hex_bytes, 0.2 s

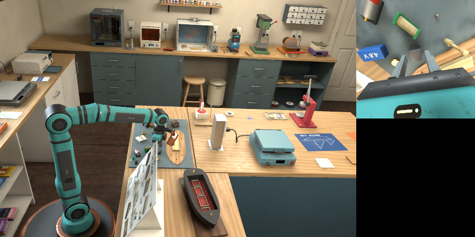R -53 1079 1461, 0 100 0, 30 0 96, 46. Base. Camera 1127, 3 51 86, 100 -6 0

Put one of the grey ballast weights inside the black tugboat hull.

8057FC84D80380380C94F800800800
